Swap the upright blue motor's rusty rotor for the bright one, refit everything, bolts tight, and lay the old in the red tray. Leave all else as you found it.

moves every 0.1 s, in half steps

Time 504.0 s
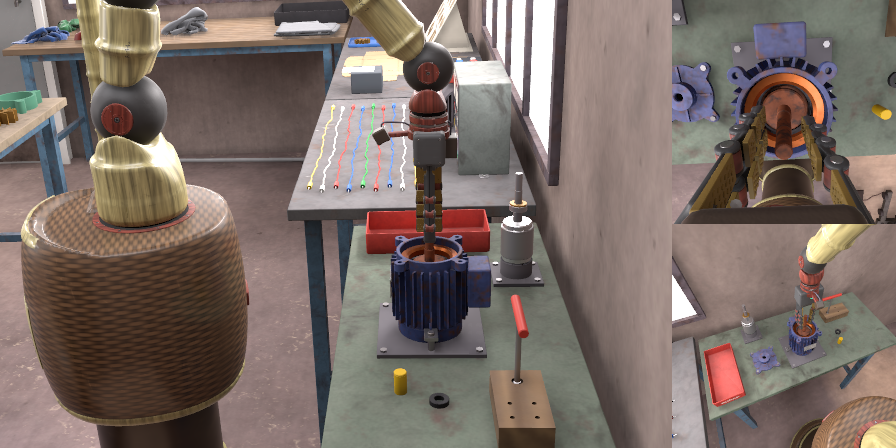C523 R531649590500600500493500400036e457506597

hold
hold
hold
hold
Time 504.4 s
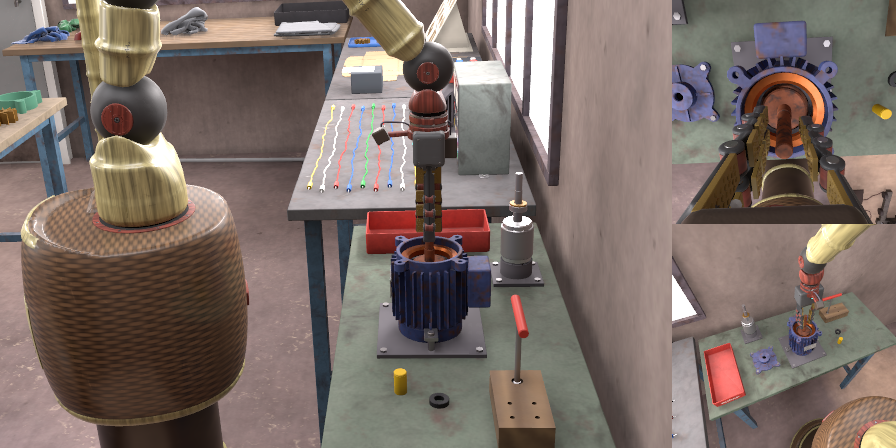C523 R531649591500600500493500400028e457506597

hold
hold
hold
hold
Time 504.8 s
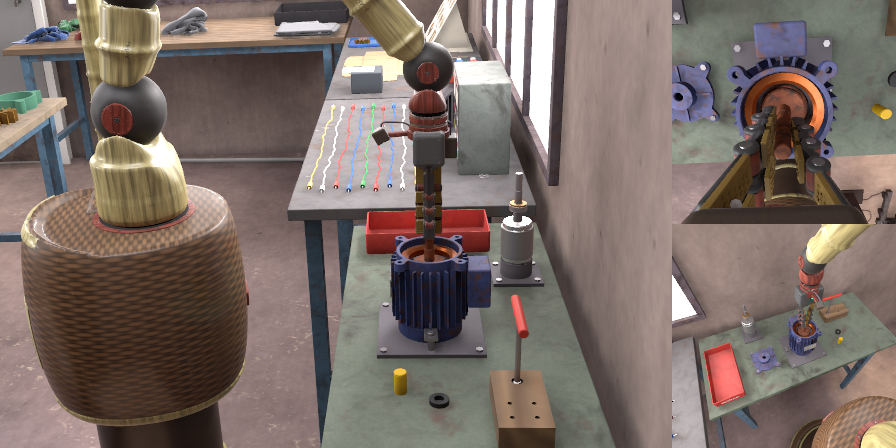C523 R531649591500600500493500400014e457506597

hold
hold
R498492498
R498488498
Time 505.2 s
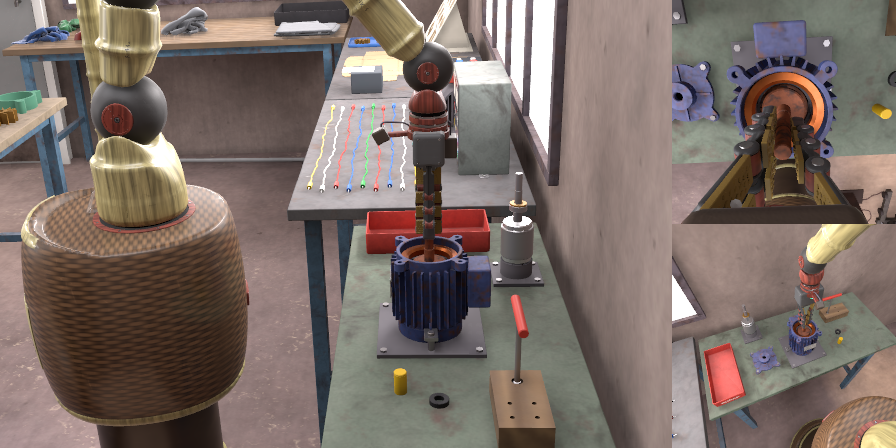C523 R531649590500600500493500400013e457506597

R500484500
R500480500
R500476500
R500472500
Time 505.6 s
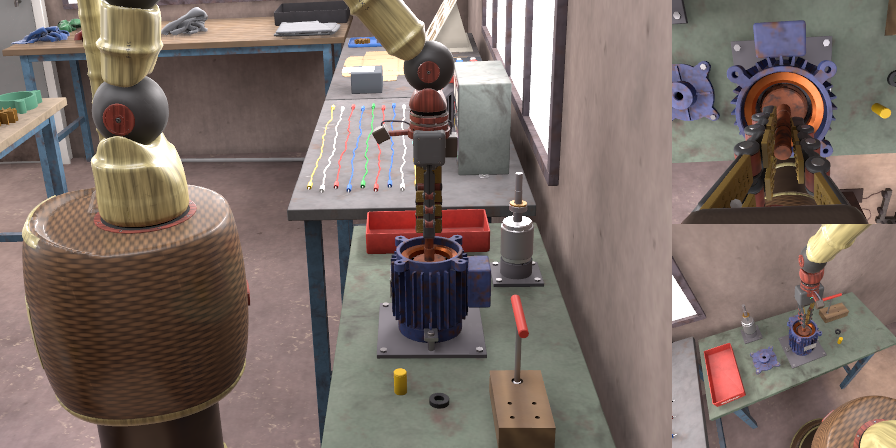C523 R531649590499600500493500400013e456506597

R500472500
R498472500
R498462500
R500460500
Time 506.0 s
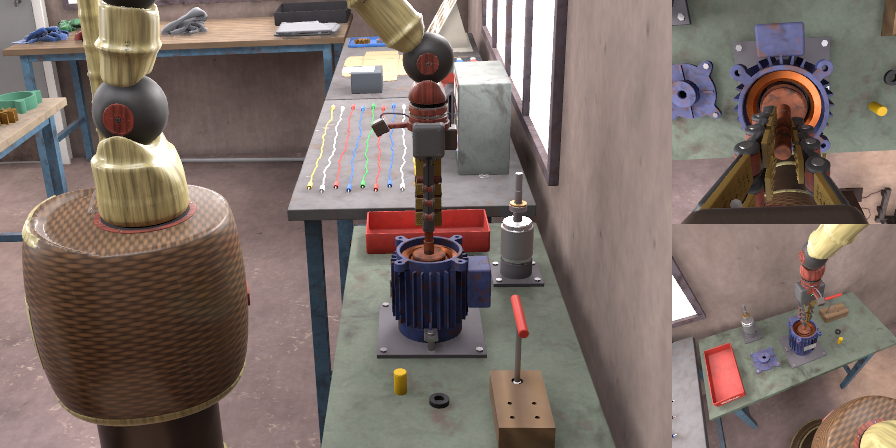C523 R531646590500600500493500400013e454504598

R500464500
R498474500
R498478502
Re514496500
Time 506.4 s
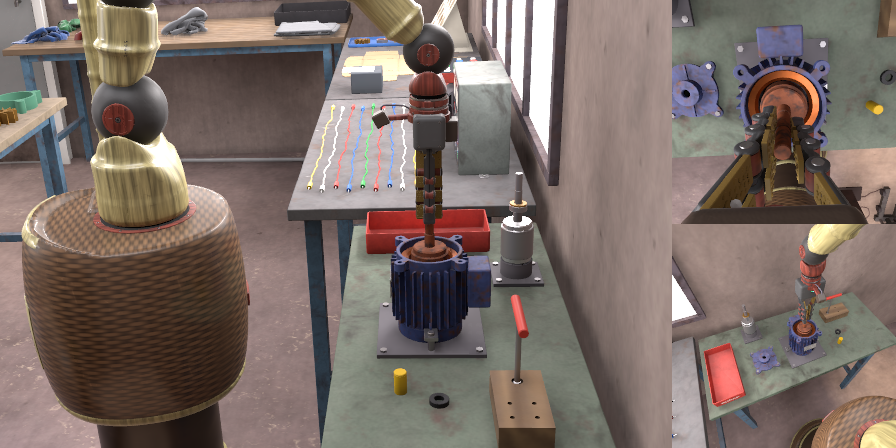C523 R531642590500600500493500400013e452503598

hold
hold
R498466500
R498444500
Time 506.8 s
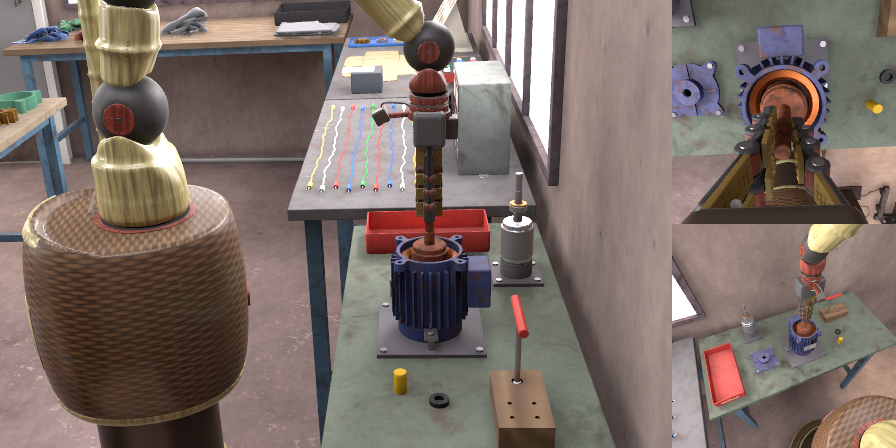C523 R531641590499600500493500400013e452502598

R498424500
R496416501
R498406500
R500396500
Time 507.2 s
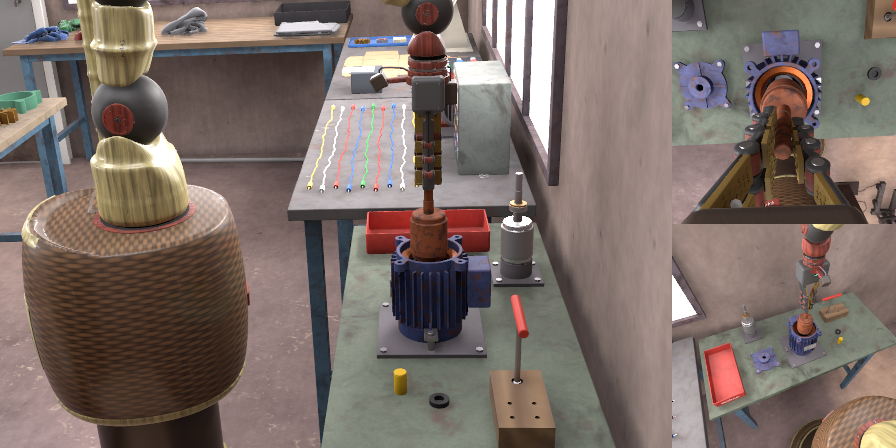C523 R531624590500600500493500400013e444497599

R500396500
R500402502
R501416506
R504430512
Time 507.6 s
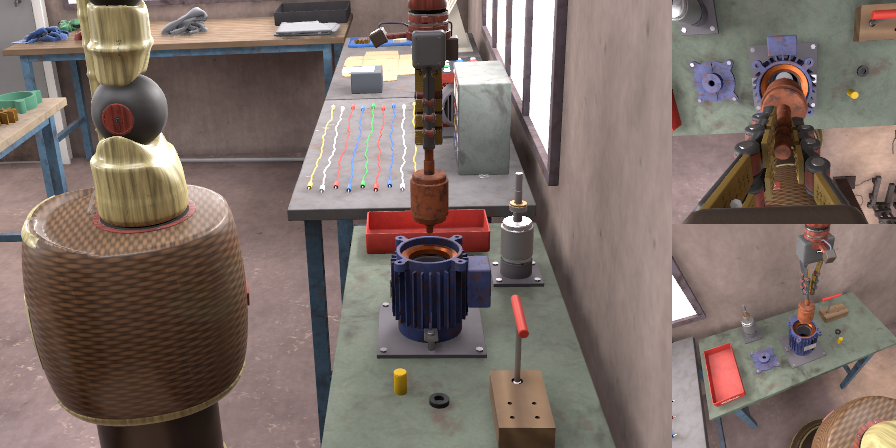C523 R531607591500600500493500400013e437493599

R506452527
R510468543
R514482557
R518492568
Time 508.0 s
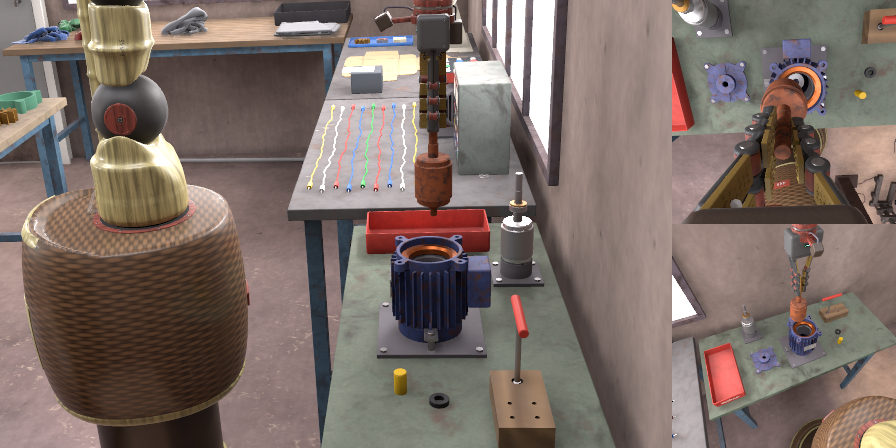C523 R534604600500600499493499400013e437492602

R522498584
R526500597
R529504605
R530508607
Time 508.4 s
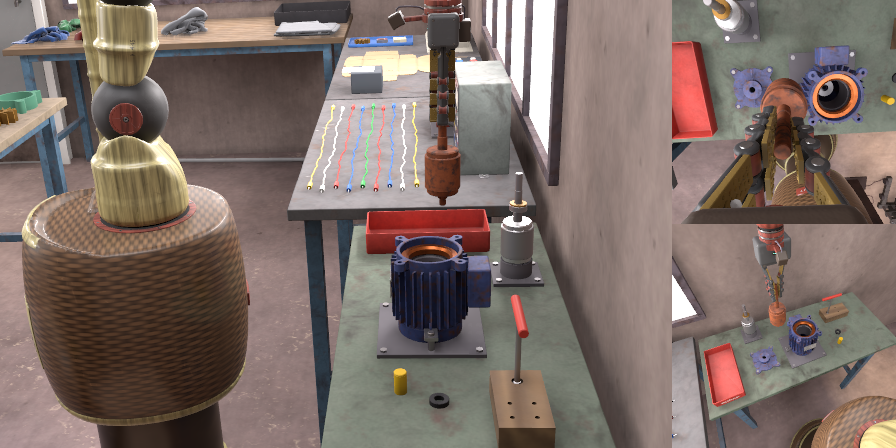C523 R540607621500600499493499400013e444495607

R527518603
R526524599
R528532597
R528536597
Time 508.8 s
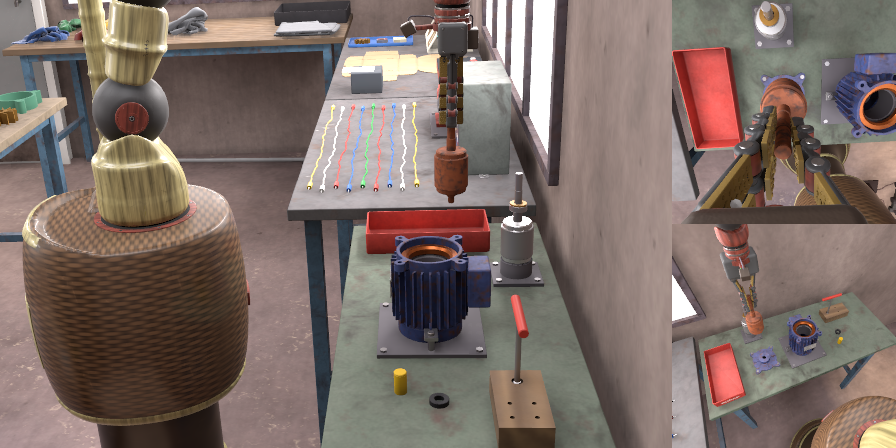C523 R547616643499600499493499400013e453500616

R528538595
R528536595
R528536593502498498500
R528536593
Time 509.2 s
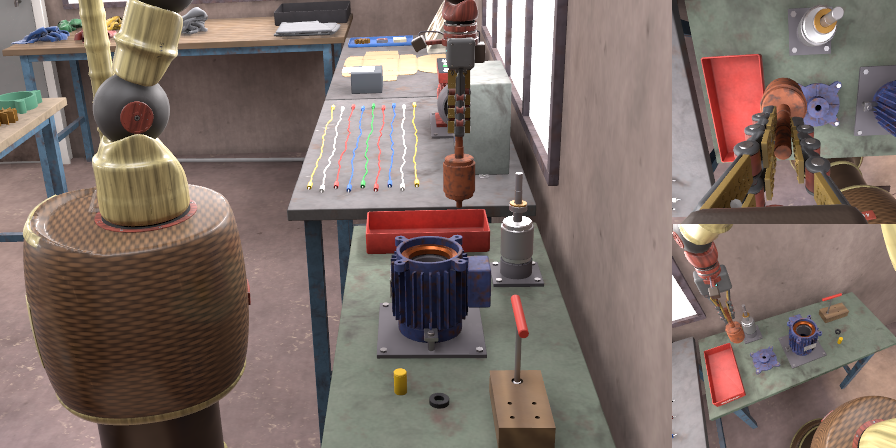C523 R552626662500600499493499400013e464509627

R528536593
R527532591
R524528579
R519520564
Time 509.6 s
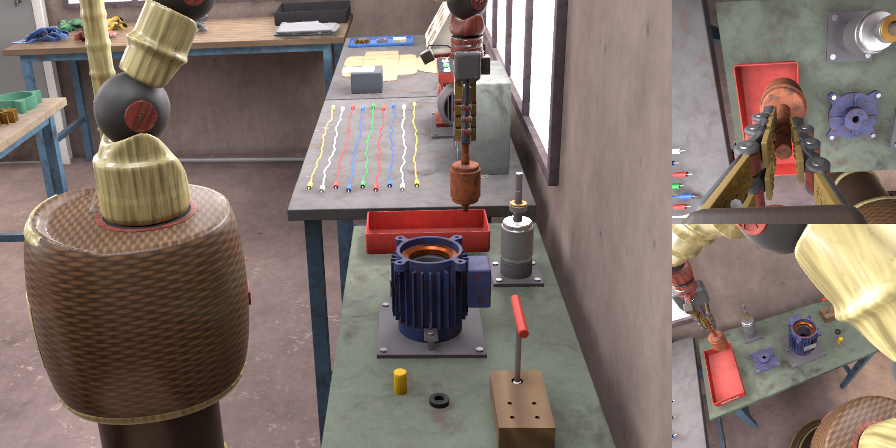C523 R558637683500600499494499400013e473520638

R514510544
R510500527
R506492511
hold
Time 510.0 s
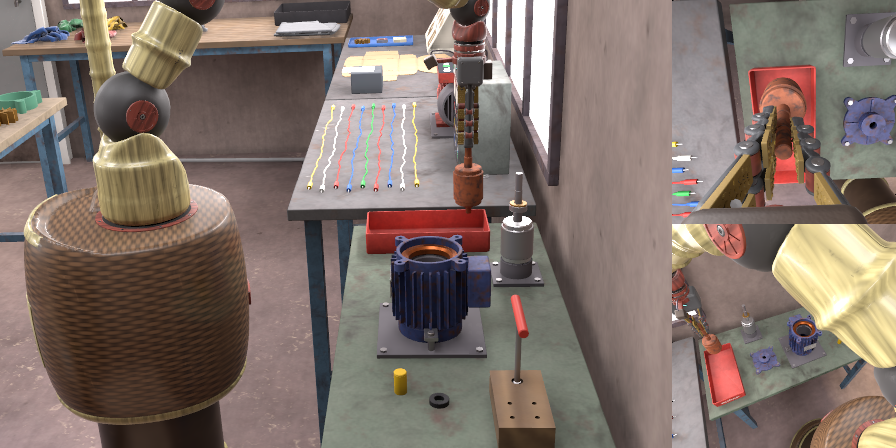C523 R561641689500600500494500400013e476525643

hold
hold
hold
R498484498
R497482496
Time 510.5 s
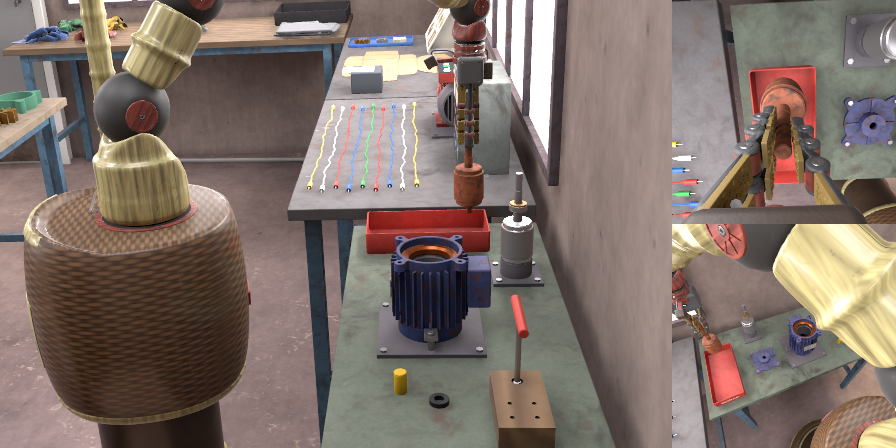C523 R561641689500600500494500400013e476525643

hold
hold
hold
hold
R498500498
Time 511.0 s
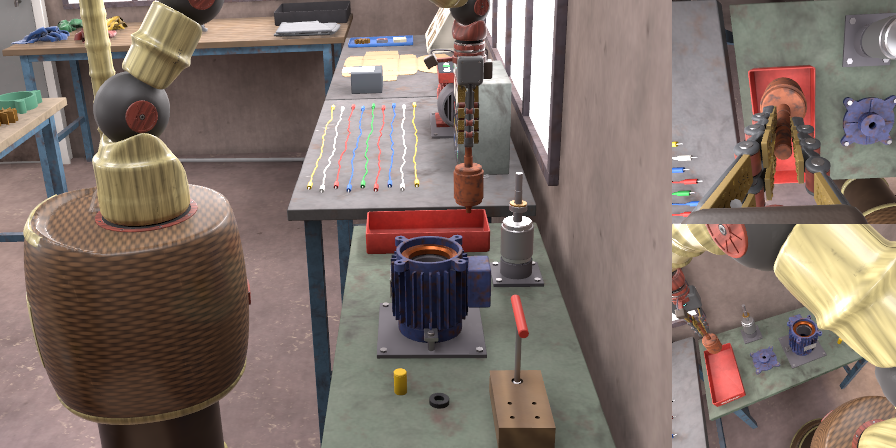C523 R560640689500600500494500400013e476525642

R498516498
R496532499500498500500
R498534498
R498530498
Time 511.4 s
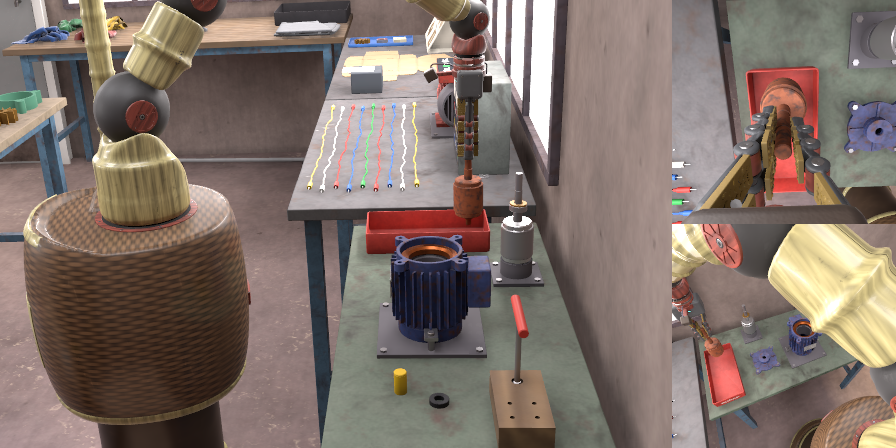C523 R560649689500600500495500400013e478529644

R498522498
R498514498
R493508497
R486498498501500492500
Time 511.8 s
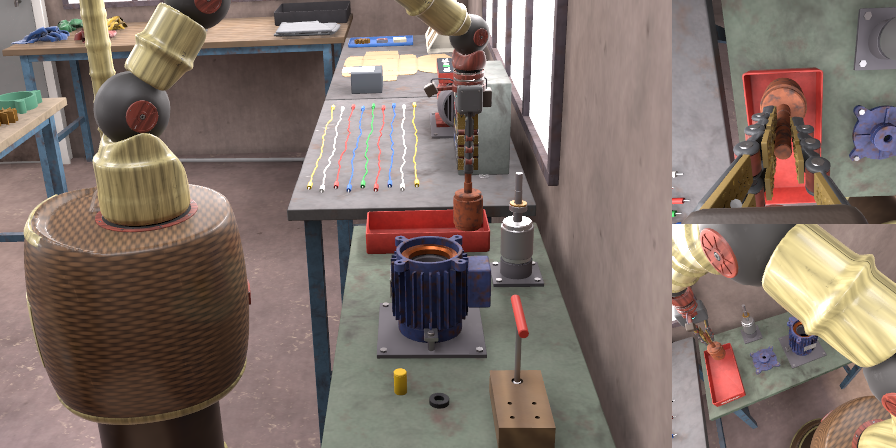C523 R560656689500600500494500400013e480532645

R473490498500500484500
R459486498499500476500
R449488499498500470500
R445492500497500466500
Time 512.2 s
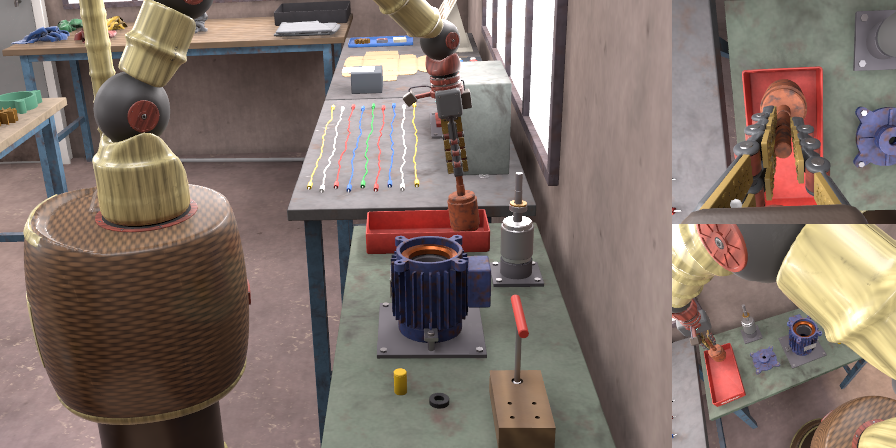C523 R555657689514599500494500400013e470524645

R445496500497500466500
R445502500497500466500
R445506500497500466500
R447512499497500466500
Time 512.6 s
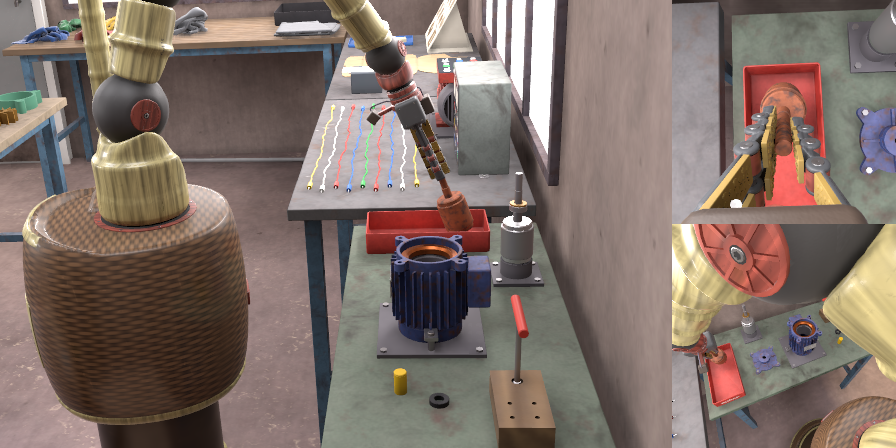C523 R544659690539592498494500400013e457520646

R451518499497500468500
R458524500499500478500
R462528499501500490500
R465534497500500498500
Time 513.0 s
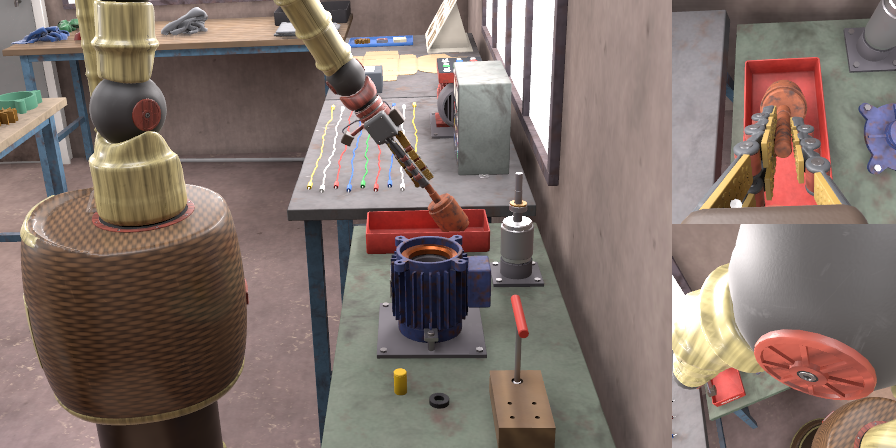C523 R535663691556583497494500400013e447526646

R471538496
R473542494
R477540495
R477532495
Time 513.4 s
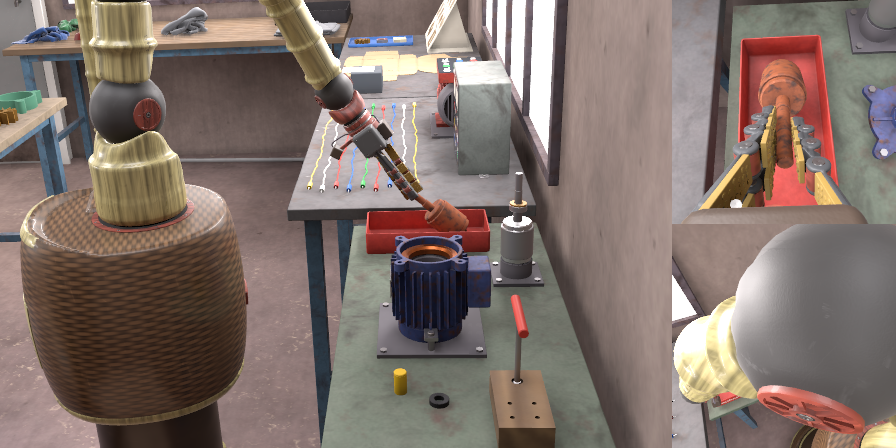C523 R529671692557582496494500400014e445531647

R475532494
R477536493
R481540495
R485540496
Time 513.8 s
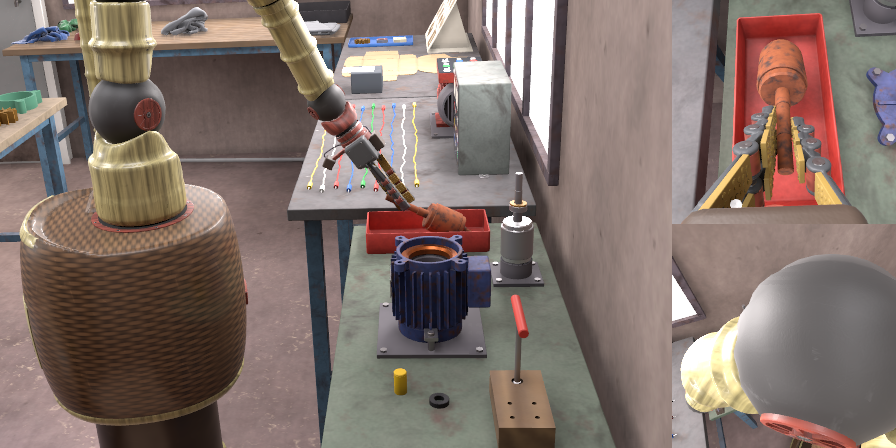C523 R524676692557582497494500400014e444535649

R487538494
R487536494
R489538492
R493534493
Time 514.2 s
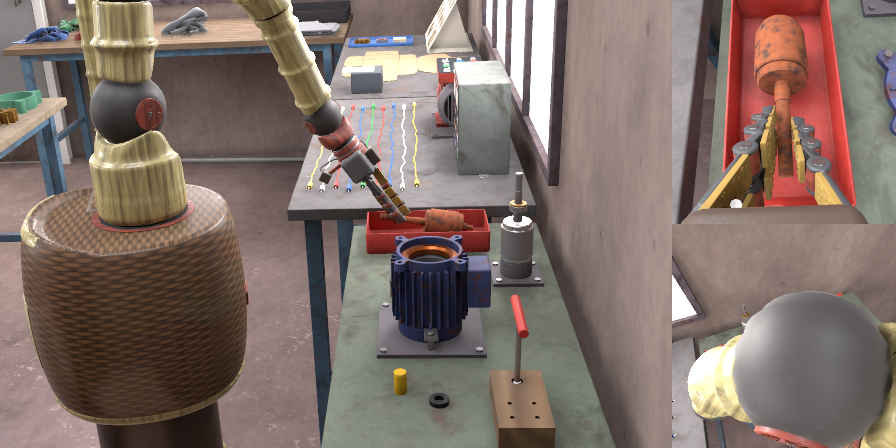C523 R522685692557582497494501400014e444541650

R497526492
R497512492
hold
hold
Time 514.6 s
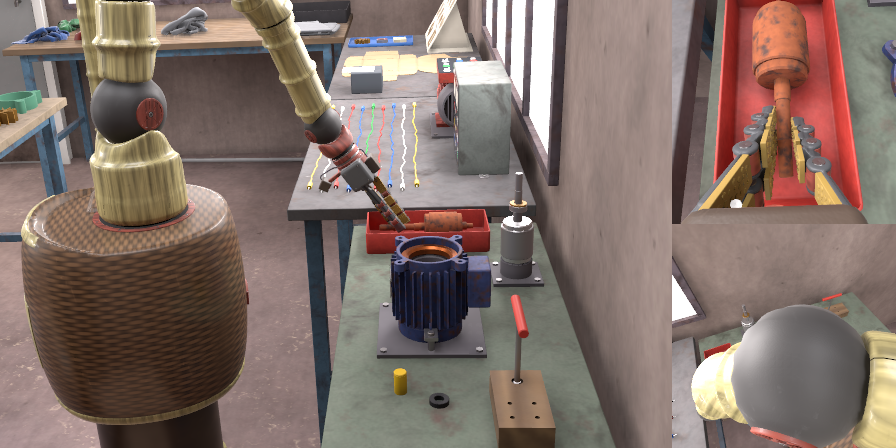C523 R522689692556583497495500400014e445544650

R499502494500500500522
hold
hold
hold
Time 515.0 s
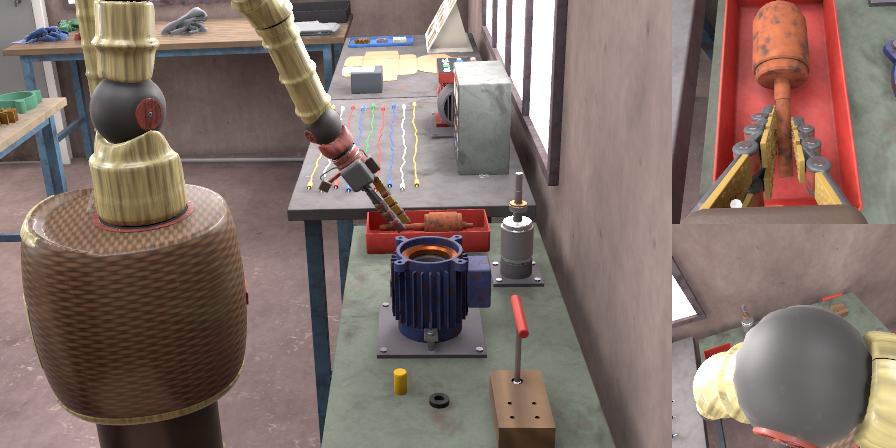C523 R522689692556583498495501400014e445544650

hold
hold
hold
hold
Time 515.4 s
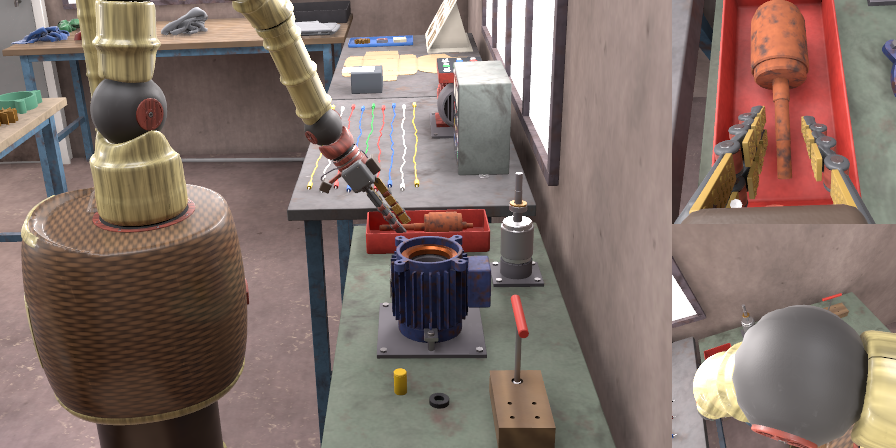C523 R522690692556583497495500400037e445544650

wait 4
R500498498
hold
hold
hold
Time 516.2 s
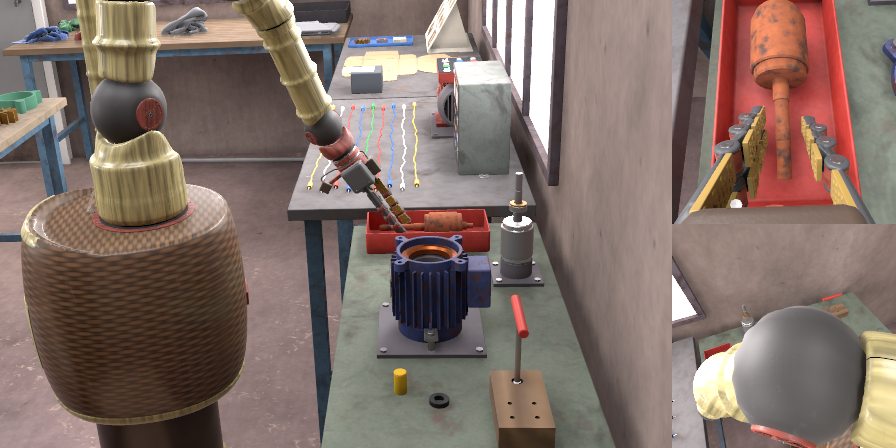C523 R522690692556583497495500400037e445545651

R497474496500500502500
R497448496499500508500
R500422498502500512500
R499414496502502514500
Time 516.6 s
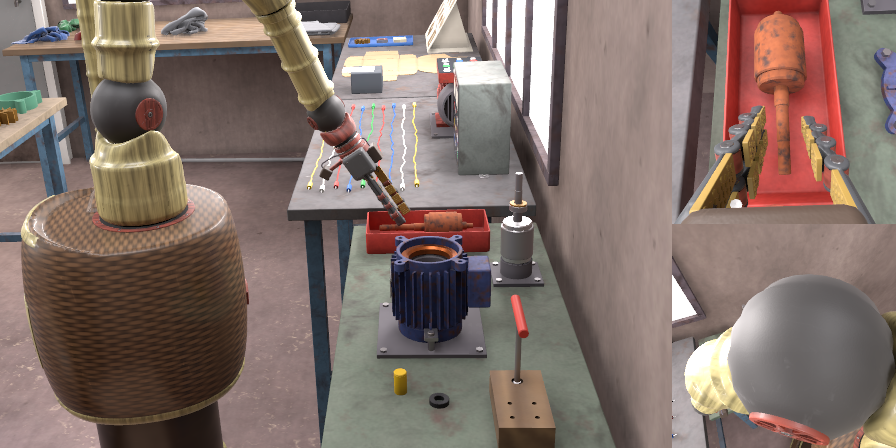C523 R522683691553585497495500400037e445536649

R507414491500502514500
R518424483500500514500
R534440469500500516500
R550448454500502516500
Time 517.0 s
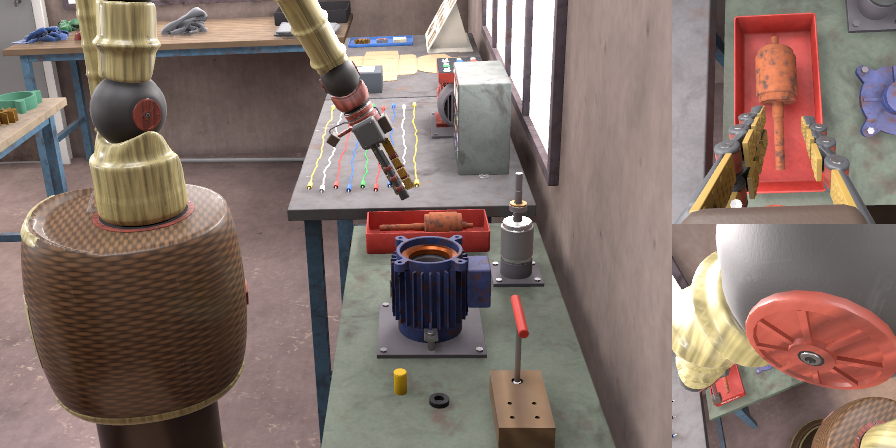C523 R525666688543590498495501400037e448521645

R563450445500502516500
R568448440500502516500
R572448437501500518500
R572448437501500518500
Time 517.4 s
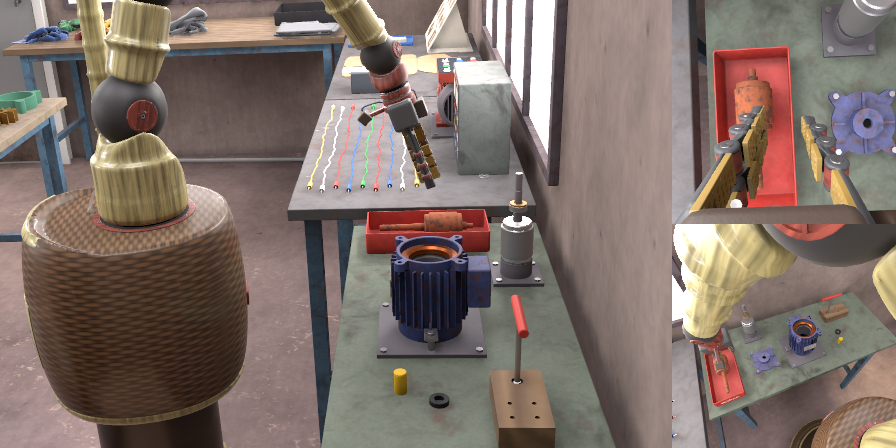C523 R540656676532595498494500400037e458513638

R572448435501500518500
R570446437500500516500
R570446437500500516500
R572448437500500516500
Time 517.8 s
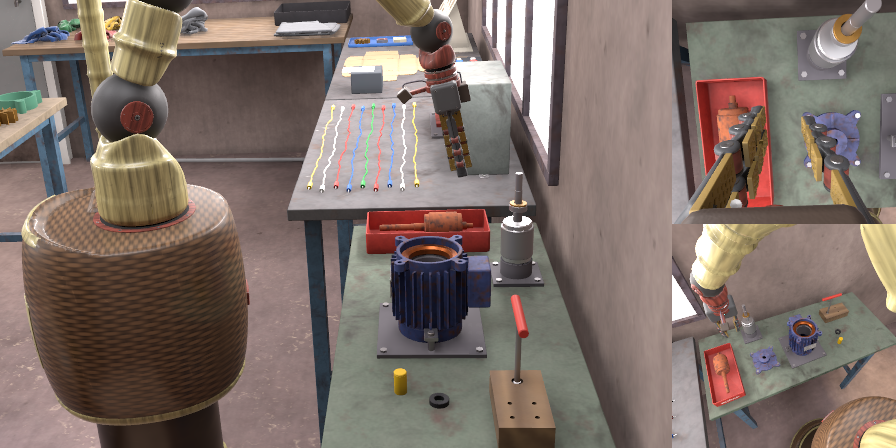C523 R555645663519598499494500400037e466512630

R574450437500502516500
R574454437500502516500
R570468437500500516500
R564482440500500514500
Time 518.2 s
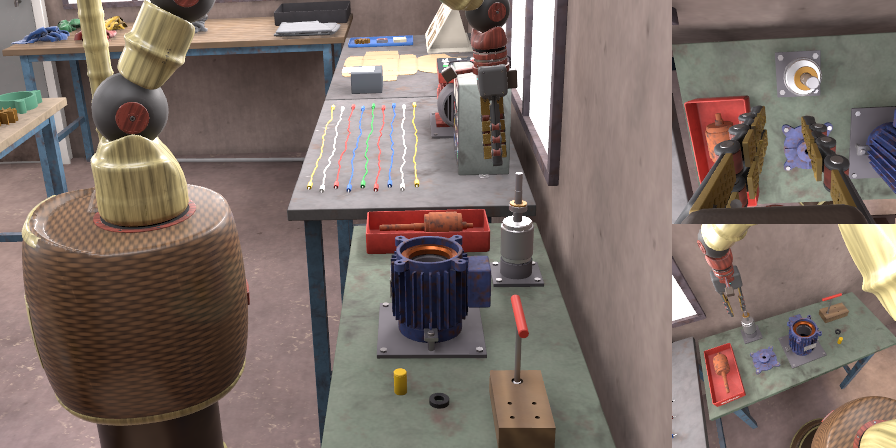C523 R571637650506600500493500400037e477518624

R550494452499500510500
R534500467501500506500
R514500484
R503496493500502500500
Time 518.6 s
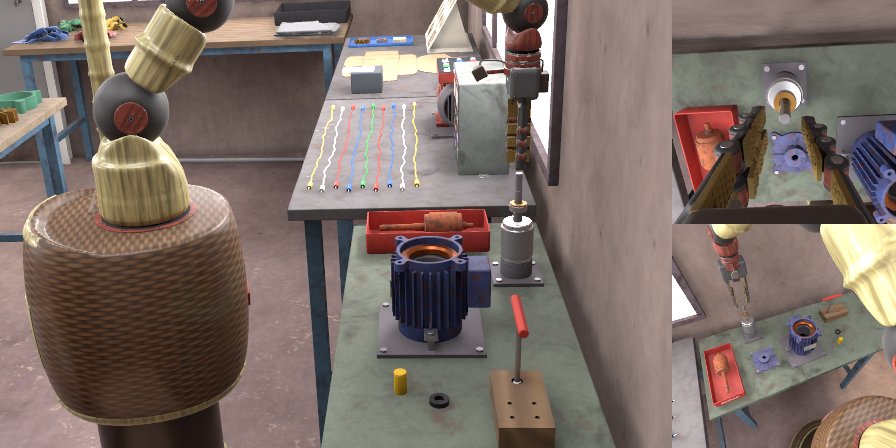C523 R579637643500600501493501400037e485524621

hold
hold
hold
hold
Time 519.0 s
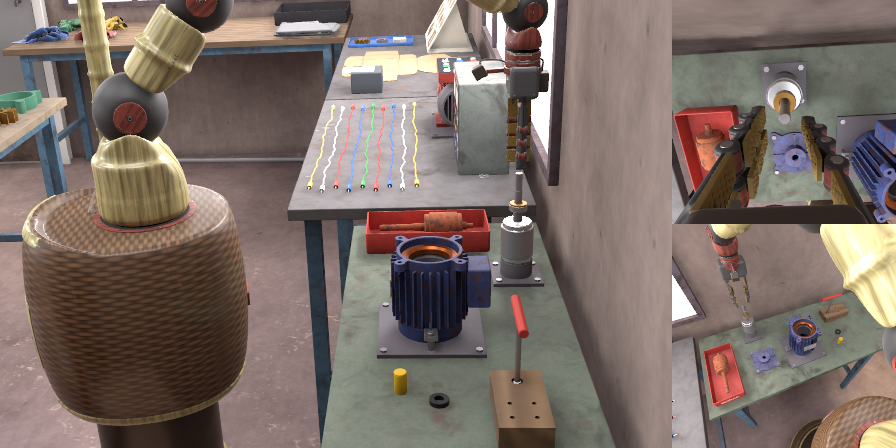C523 R579636643500600500492500400037e485524621

R497514496
R497532496
R497544496
R500544498
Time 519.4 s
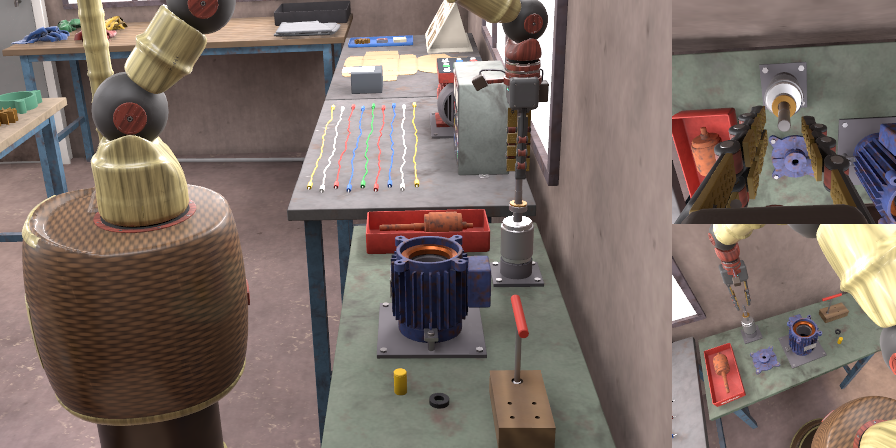C523 R579642643500600500492500400037e487527621

R497546496
R495544497
R497534496
R498524498
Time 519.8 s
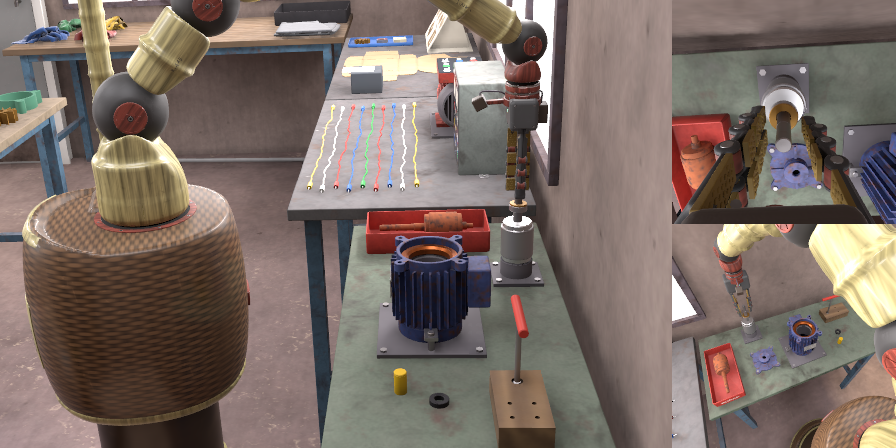C523 R579652642500600500492500400037e489531622

R498512498
R498502498500498500500
hold
R497496496500500500464
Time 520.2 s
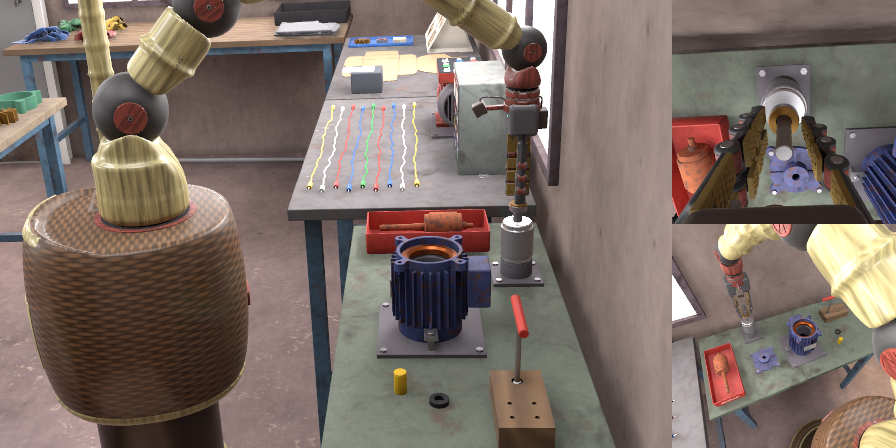C523 R579654643500600500493500400037e490532622

hold
hold
hold
hold
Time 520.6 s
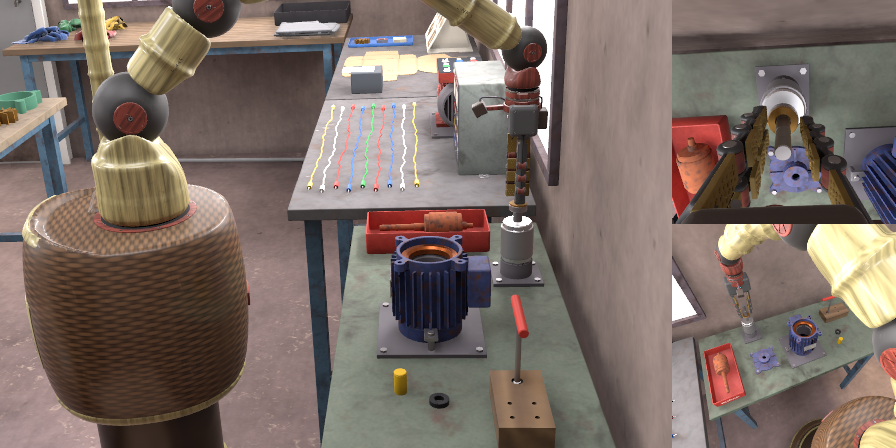C523 R579654642500600500493500400030e490532622

hold
hold
hold
hold
